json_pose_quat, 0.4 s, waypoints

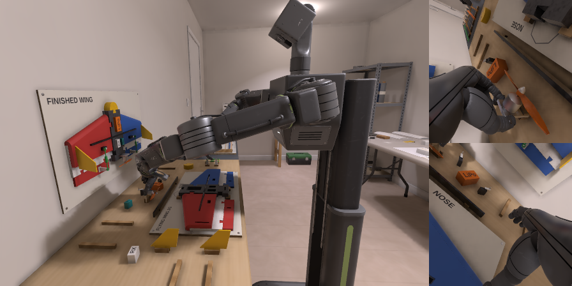R 463 -262 89, 0 0 -100, 100 0 0, 81, tips 13 -31 90, 18 109 90, 3 110 91, -11 110 88, -25 103 72. L 634 0 47, 40 1 -92, 1 100 1, 16, tips 13 -18 104, 13 -56 105, 5 -37 61, -8 -34 55, -18 -33 49. Base. Camera 286 770 426, 8 -97 -23, -100 -8 -3
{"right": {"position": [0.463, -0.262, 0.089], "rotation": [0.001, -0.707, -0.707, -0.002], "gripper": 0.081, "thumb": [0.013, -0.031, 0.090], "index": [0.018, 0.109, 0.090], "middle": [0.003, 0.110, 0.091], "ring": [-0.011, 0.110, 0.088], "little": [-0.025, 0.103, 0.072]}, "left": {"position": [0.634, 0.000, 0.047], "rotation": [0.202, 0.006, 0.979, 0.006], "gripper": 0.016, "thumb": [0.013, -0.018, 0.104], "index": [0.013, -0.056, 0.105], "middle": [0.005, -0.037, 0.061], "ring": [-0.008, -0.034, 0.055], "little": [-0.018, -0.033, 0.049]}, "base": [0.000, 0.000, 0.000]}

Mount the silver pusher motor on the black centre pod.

{"right": {"thumb": [0.013, -0.030, 0.090], "index": [0.017, 0.109, 0.090], "little": [-0.026, 0.105, 0.070]}, "left": {"position": [0.634, -0.001, 0.063], "gripper": 0.000, "thumb": [0.014, -0.037, 0.100], "index": [0.015, -0.038, 0.099], "middle": [0.005, -0.037, 0.057], "ring": [-0.008, -0.034, 0.051], "little": [-0.017, -0.033, 0.046]}}
